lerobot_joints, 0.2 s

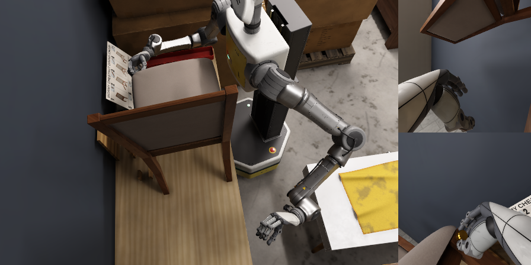R joints 2 28 3 103 -75 40 -164, 565 -215 397, 17 99 -1, 98 -17 8, 18, tips 16 32 134, 27 67 135, 6 66 135, -11 47 60. L joints -48 47 22 102 41 46 -19, 309 730 368, 87 48 -13, -37 43 -82, 57, tips 13 -14 134, 25 -87 135, 6 -88 135, -11 -89 131. Torso joints 685. Base. Camera 480 801 1598, -7 -43 -90, -93 35 -10
{"right_j1.pos": 1.7, "right_j2.pos": 28.4, "right_j3.pos": 2.8, "right_j4.pos": 103.0, "right_j5.pos": -74.7, "right_j6.pos": 40.2, "right_j7.pos": -163.9, "right_grip.pos": 18, "right_thumb_x.pos": 15.6, "right_thumb_y.pos": 32.1, "right_thumb_z.pos": 133.6, "right_index_x.pos": 27.1, "right_index_y.pos": 66.5, "right_index_z.pos": 135.2, "right_middle_x.pos": 5.8, "right_middle_y.pos": 66.4, "right_middle_z.pos": 134.9, "right_ring_x.pos": -10.6, "right_ring_y.pos": 46.7, "right_ring_z.pos": 60.5, "left_j1.pos": -48.5, "left_j2.pos": 46.7, "left_j3.pos": 21.8, "left_j4.pos": 102.3, "left_j5.pos": 41.1, "left_j6.pos": 45.6, "left_j7.pos": -19.5, "left_grip.pos": 55, "left_thumb_x.pos": 12.6, "left_thumb_y.pos": -14.3, "left_thumb_z.pos": 134.1, "left_index_x.pos": 24.5, "left_index_y.pos": -87.2, "left_index_z.pos": 135.3, "left_middle_x.pos": 6.4, "left_middle_y.pos": -87.8, "left_middle_z.pos": 135.2, "left_ring_x.pos": -11.3, "left_ring_y.pos": -88.6, "left_ring_z.pos": 131.3, "t1.pos": 684.9, "forward.pos": 0.0, "left.pos": 0.0, "turn_left.pos": 0.0}

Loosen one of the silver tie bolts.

{"right_j1.pos": 1.7, "right_j2.pos": 28.1, "right_j3.pos": 2.8, "right_j4.pos": 103.0, "right_j5.pos": -74.4, "right_j6.pos": 40.2, "right_j7.pos": -163.7, "right_grip.pos": 4, "right_thumb_x.pos": 15.6, "right_thumb_y.pos": 38.1, "right_thumb_z.pos": 132.1, "right_index_x.pos": 26.1, "right_index_y.pos": 63.6, "right_index_z.pos": 134.3, "right_middle_x.pos": 6.3, "right_middle_y.pos": 63.0, "right_middle_z.pos": 133.8, "right_ring_x.pos": -10.6, "right_ring_y.pos": 46.1, "right_ring_z.pos": 60.6, "left_j1.pos": -48.5, "left_j2.pos": 46.7, "left_j3.pos": 21.8, "left_j4.pos": 102.3, "left_j5.pos": 41.1, "left_j6.pos": 45.6, "left_j7.pos": -19.4, "left_grip.pos": 54, "left_thumb_x.pos": 12.8, "left_thumb_y.pos": -14.3, "left_thumb_z.pos": 134.1, "left_index_x.pos": 24.6, "left_index_y.pos": -87.6, "left_index_z.pos": 135.5, "left_middle_x.pos": 6.4, "left_middle_y.pos": -87.4, "left_middle_z.pos": 135.3, "left_ring_x.pos": -11.3, "left_ring_y.pos": -88.4, "left_ring_z.pos": 131.3, "t1.pos": 684.9, "forward.pos": 0.0, "left.pos": 0.2, "turn_left.pos": 0.0}
